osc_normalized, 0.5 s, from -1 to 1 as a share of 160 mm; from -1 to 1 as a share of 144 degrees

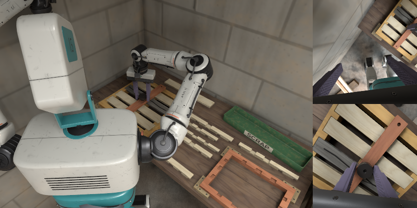R 492 -170 68, 0 0 -100, 29 96 0, 49. L 414 149 365, 0 0 -100, 0 -100 0, 128. Base. Camera -392 -208 858, 72 -3 -69, -4 -100 -1

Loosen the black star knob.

[-0.002, 0.000, 0.002, 0.000, -0.001, -0.445, 0.24, 0.000, 0.000, 0.000, 0.000, 0.000, 0.000, -1.00, 0.000, 0.000, 0.000]
